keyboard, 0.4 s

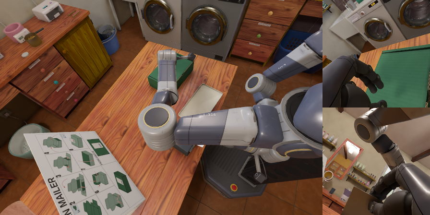R 110 562 187, -86 41 29, -39 -91 13, 0, tips 15 42 124, 23 53 125, 7 51 126, -10 41 58, -21 40 53. L -16 597 585, -1 99 17, 7 17 -98, 18, tips 15 -30 124, 23 -63 125, 7 -64 125, -10 -40 66, -22 -39 60. Base. Camera 1550, -9 87 49, 99 10 0

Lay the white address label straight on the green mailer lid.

R> a5 r1 w26 j1 ring -1 1 -1 little 0 1 -1 L> x10 thumb 0 -5 0 index 1 4 0 middle 0 5 0
